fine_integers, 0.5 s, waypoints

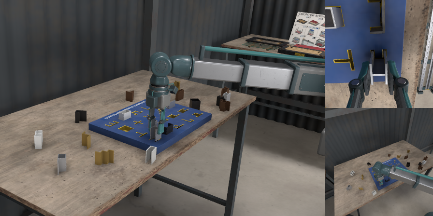R 641 470 919, 0 0 -100, -100 2 0, 23. Base. Camera -9 1518 1465, 48 -80 -36, -84 -54 6
64064,46961,91935,22025,-22376,11,2272,0,0,0

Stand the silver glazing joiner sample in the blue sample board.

64050,46951,90022,22029,-22377,10,0,0,0,0
